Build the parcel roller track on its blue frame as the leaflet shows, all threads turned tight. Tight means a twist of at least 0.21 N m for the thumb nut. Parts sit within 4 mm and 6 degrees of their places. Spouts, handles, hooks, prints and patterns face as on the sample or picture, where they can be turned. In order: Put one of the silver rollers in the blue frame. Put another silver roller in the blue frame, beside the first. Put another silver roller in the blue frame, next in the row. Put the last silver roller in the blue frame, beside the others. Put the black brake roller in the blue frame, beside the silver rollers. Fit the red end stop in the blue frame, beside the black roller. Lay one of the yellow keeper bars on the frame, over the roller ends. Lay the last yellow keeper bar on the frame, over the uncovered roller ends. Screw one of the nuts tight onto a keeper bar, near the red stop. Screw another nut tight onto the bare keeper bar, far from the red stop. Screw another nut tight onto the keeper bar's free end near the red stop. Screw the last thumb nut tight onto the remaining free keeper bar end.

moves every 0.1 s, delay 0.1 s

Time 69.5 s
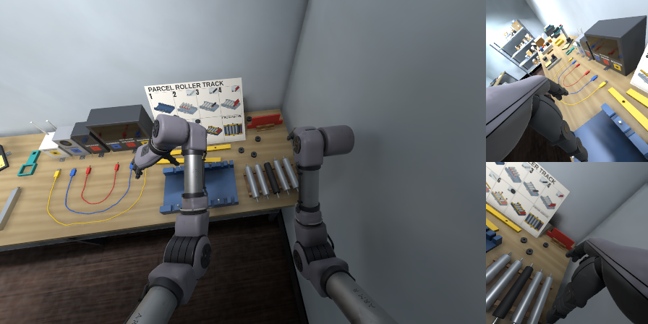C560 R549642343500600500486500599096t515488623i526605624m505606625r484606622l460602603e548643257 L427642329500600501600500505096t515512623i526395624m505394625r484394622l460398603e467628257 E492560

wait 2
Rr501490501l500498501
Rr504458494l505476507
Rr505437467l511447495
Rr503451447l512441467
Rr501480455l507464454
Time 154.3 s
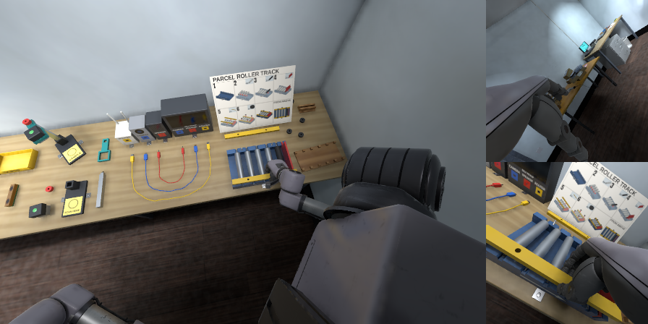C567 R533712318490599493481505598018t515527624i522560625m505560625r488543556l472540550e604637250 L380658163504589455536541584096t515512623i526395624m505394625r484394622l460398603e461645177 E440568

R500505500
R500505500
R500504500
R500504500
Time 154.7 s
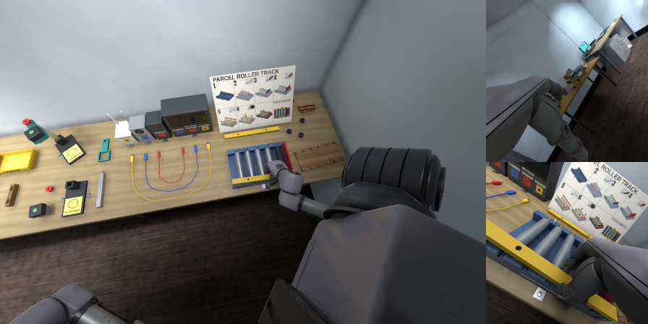C567 R533714318490599493481505598018t515528624i522560625m505560625r488543556l472540550e603637250 L380658163504589455536541584096t515512623i526395624m505394625r484394622l460398603e461645177 E440568

R500505500
R500507500t505535485i498481492m500485493
R500499500
hold
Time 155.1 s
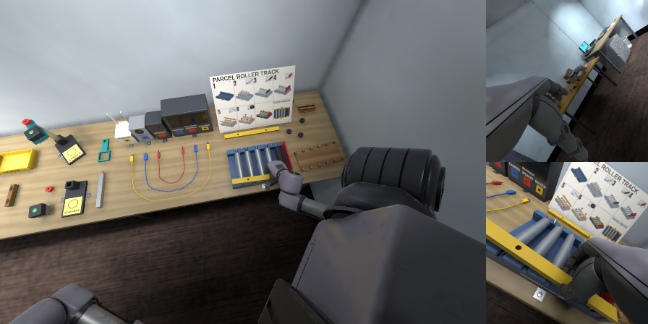C567 R533714318490599493481505598018t515527624i522560625m505560625r488543556l472540550e603637250 L380658163504589455536541584096t515512623i526395624m505394625r484394622l460398603e461645177 E440568

hold
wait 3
R500500500
R500502500
R500504500
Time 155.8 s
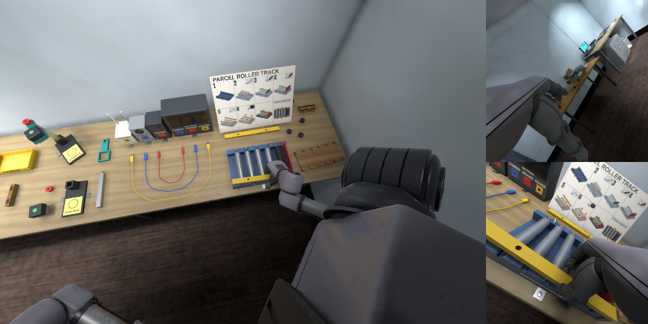C567 R533714318490599493481505598018t515527624i522560625m505560625r488543556l472540550e603637250 L380658163504589455536541584096t515512623i526395624m505394625r484394622l460398603e461645177 E440568

R500505500
R500507500
R500509500
R500510499
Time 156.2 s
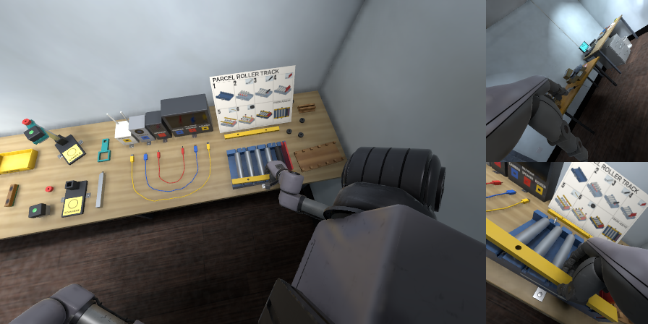C567 R533714318490599493481505598018t515526624i522559625m505559624r488543556l472540550e603637250 L380658163504589455536541584096t515512623i526395624m505394625r484394622l460398603e460645177 E440568

R500498499t504536485i499483493m500485492
R500497499
hold
hold
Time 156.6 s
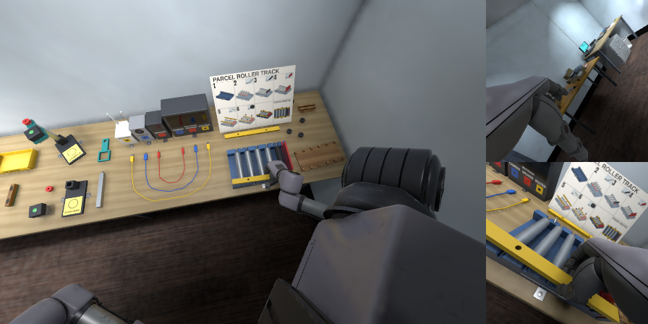C567 R533714318490599493481505598018t515526624i522559625m505559624r488543556l472540550e603637250 L380658163504589455536541584096t515512623i526395624m505394625r484394622l460398603e461645177 E440568

hold
hold
R501499500501500500500
R501499499503499500500
R500501498504498498500
